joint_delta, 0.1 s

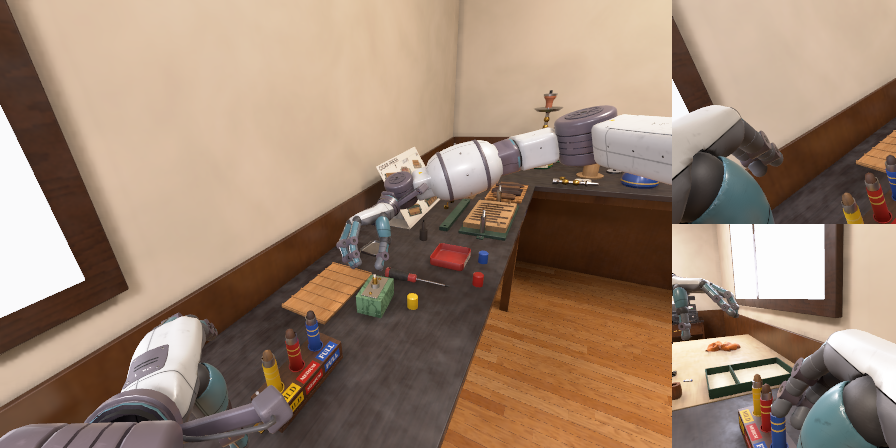R joints 116 60 -105 89 -15 53 125, 703 -204 199, -33 61 -72, 57 74 36, 42, tips 21 27 153, 34 89 155, 9 89 155. L joints 54 70 -23 130 63 -45 34, 647 229 265, 27 -37 -89, -86 32 -40, 119, tips 22 14 152, 30 -130 154, 6 -130 154. Torso joints 440. Base. Camera 327 346 592, 59 -70 -40, -79 -61 -10

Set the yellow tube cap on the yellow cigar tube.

R523500487493433546468501t500500500i500500500m500500500 B500500500
